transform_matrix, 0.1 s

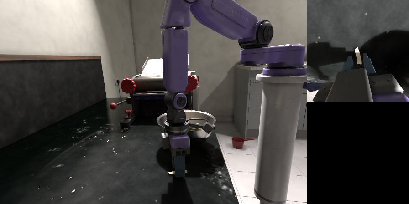R 431 -89 20, 0 0 -100, -47 -88 0, 33. Camera 715 253 346, -51 -83 -24, -84 54 -8
matrix: 0.880 -0.474 0.000 0.431 -0.474 -0.880 -0.002 -0.089 0.001 0.002 -1.000 0.020; gripper: 0.033

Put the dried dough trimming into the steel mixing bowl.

matrix: 0.879 -0.477 0.000 0.431 -0.477 -0.879 -0.002 -0.091 0.001 0.002 -1.000 0.016; gripper: 0.029
